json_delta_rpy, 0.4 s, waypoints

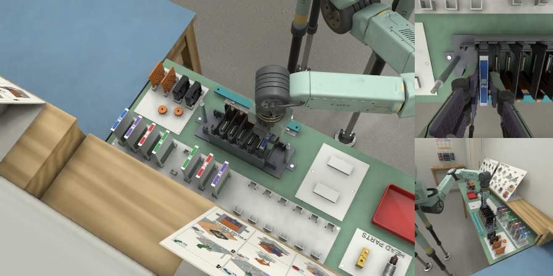R 605 -78 113, -1 0 -100, -15 -99 0, 14. Base. Camera 1029 35 1146, -33 -22 -92, -39 92 -9

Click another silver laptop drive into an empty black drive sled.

{"arm": {"position": {"x": 0.0, "y": 0.0, "z": 4.0}, "rotation": {"roll": 0.0, "pitch": 0.1, "yaw": 0.0}}}
